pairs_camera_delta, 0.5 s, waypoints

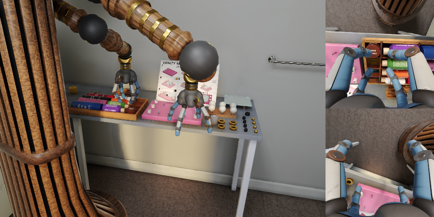R 128 73 1226, -2 92 40, -84 -23 49, 195, tips 0 -110 179, 109 0 179, 0 109 179, -109 0 179. L -209 -59 1475, -1 91 42, -82 23 -52, 68, tips 0 44 178, 44 0 179, 0 -44 179, -44 0 179. Base. Camera 653, 2 -92 -40

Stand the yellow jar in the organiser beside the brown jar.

R: position x=+0 y=+0 z=+0 thumb thumb_x=+0 thumb_y=+0 thumb_z=+0 | L: position x=-153 y=-59 z=+111 rotation rx=-0.5 ry=-6.5 rz=-2.9 grip=+1 thumb thumb_x=+0 thumb_y=+0 thumb_z=+0 index index_x=+0 index_y=+0 index_z=+0 middle middle_x=+0 middle_y=+0 middle_z=+0 ring ring_x=+0 ring_y=+0 ring_z=+0 | base forward=+0 left=+0 turn_left=+0.0
